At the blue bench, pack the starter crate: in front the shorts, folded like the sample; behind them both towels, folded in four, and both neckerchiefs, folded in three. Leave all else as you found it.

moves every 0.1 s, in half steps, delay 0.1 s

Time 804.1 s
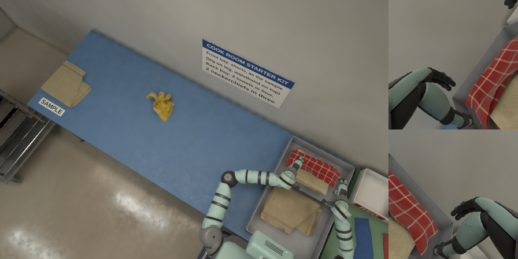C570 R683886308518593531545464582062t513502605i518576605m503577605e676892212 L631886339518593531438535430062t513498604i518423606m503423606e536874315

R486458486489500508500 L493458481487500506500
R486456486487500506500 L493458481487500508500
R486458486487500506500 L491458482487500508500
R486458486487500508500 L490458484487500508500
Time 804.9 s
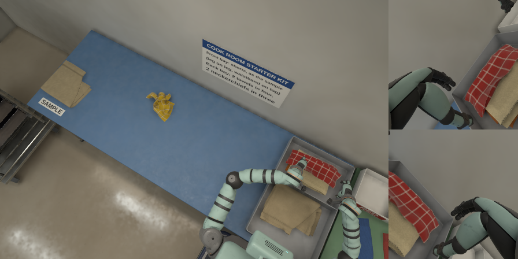C570 R678870302507599514547484587062t513502605i518576605m503577605e675876218 L629870331508599513435515426062t513498604i518423606m503423606e541861311

L496494497
hold
hold
hold
B500503500
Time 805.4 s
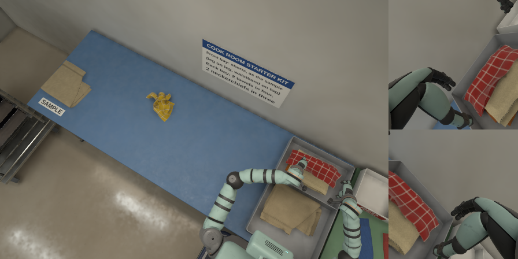C570 R678869302507599512547486587062t513502605i518576605m503577605e675874218 L629869331507599512435514425062t513498604i518423606m503423606e542860311

B499509500
B498516500
B497522501
B497528501
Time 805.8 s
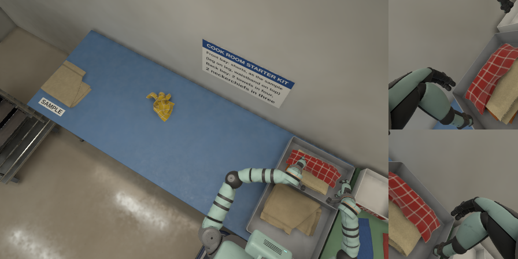C570 R675870303507599512548486587062t513502605i518576605m503577605e671874220 L626869332507599512435514425062t513498604i518423606m503423606e538860313

B496534501
B495539501
B495544501
B494549501
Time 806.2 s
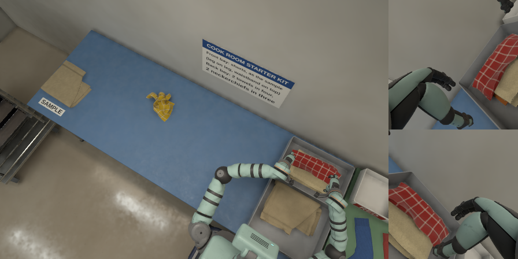C570 R661869310507599512547486587062t513502605i518576605m503577605e658874227 L612869339507599512435514425062t513498604i518423606m503423606e524860319

B494554502
B493558502
B493561502
B492564502
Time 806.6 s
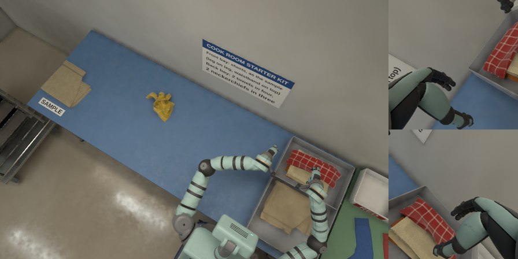C570 R639869321507599512547486587062t513502605i518576605m503577605e636874237 L590869350507599512435514425062t513498604i518423606m503423606e502860329

B492567502
B492569501
L496496499 B492570502
B492571502
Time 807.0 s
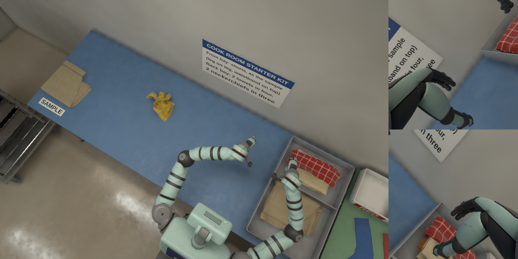C570 R611869334507599512546486587062t513502605i518576605m503577605e609874250 L562869362507599512436514424062t513498604i518423606m503423606e475860341

B492571502
B491571502
B491570502
B492569502
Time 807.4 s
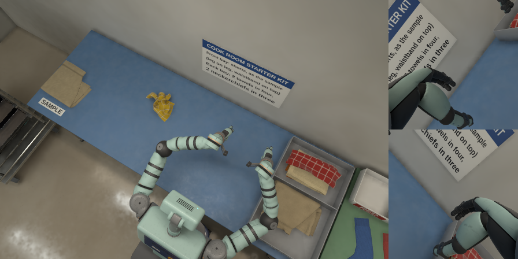C570 R578869350507599512546486588062t513502605i518576605m503577605e573874267 L528869378507599512436514424062t513498604i518423606m503423606e438860357

B493566502
B493564502
B493561501
B493557501
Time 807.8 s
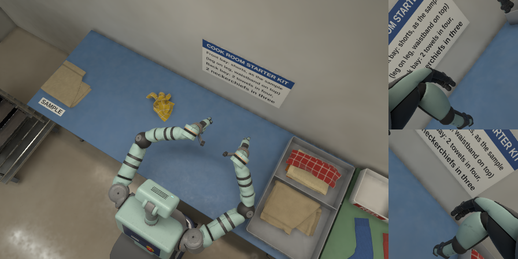C570 R553869361507599512545486588062t513502605i518576605m503577605e553874277 L503869389507599512437514424062t513498604i518423606m503423606e417860367

B493553502
B494548502
B495543501
B496538501
